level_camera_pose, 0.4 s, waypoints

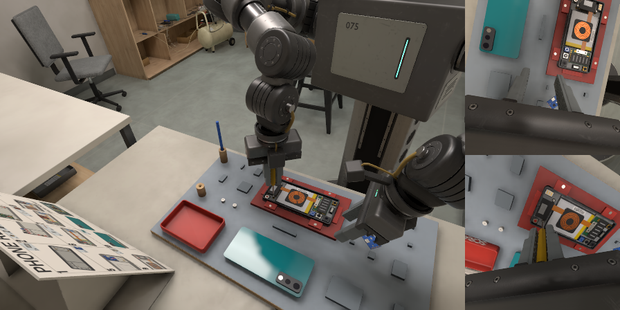R 47 461 438, 1 100 0, 99 -1 10, 14. L 168 451 297, -40 88 25, 54 0 84, 42. Camera 552, -7 65 76, 99 10 0
R512615360501600500599499510014 L542613324460588525554500584042

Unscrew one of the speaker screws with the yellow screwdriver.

R512615359500600500560500420000
